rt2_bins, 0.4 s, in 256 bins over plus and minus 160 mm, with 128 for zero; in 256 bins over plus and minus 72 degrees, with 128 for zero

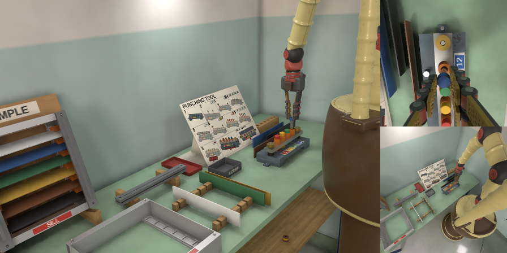R 506 -52 985, -1 0 -100, -94 -35 1, 20. Base. Camera -640 997 1483, 86 -40 -33, -44 -89 -7

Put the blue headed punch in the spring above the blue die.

0 128 127 124 128 128 128 254 128 128 128
